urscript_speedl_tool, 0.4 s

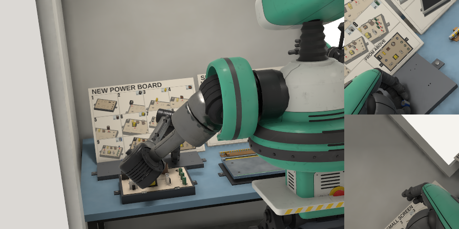R 406 298 1600, -90 5 43, 42 -11 90, 96, tips 15 -12 123, 21 106 124, 4 106 125, -13 107 122, -28 104 102. L -29 673 1559, 0 100 0, 0 0 -100, 8, tips 15 -35 124, 23 -60 125, 6 -57 125, -10 -41 66, -22 -39 59. Base. Camera 1505, -2 31 95, 100 6 0

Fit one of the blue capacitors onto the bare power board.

speedl(in_tool([0.000, 0.000, 0.000, 0.00, 0.00, 0.00]), a=5) # right
rq_move(0) # right
set_thumb([0.000, 0.000, 0.000]) # right
set_index([0.000, 0.000, 0.000]) # right
set_middle([0.000, 0.000, 0.000]) # right
set_ring([0.000, 0.000, 0.000]) # right
set_little([0.000, 0.000, 0.000]) # right
speedl(in_tool([0.002, 0.000, -0.009, 0.00, 0.00, 0.00]), a=5) # left
rq_move(241) # left
set_thumb([0.000, 0.004, 0.001]) # left
set_index([0.000, 0.013, 0.000]) # left
set_middle([0.000, -0.001, -0.001]) # left
set_ring([0.000, 0.000, 0.000]) # left
set_little([0.000, 0.000, 0.000]) # left
set_base([0.000, 0.000, 0.000])
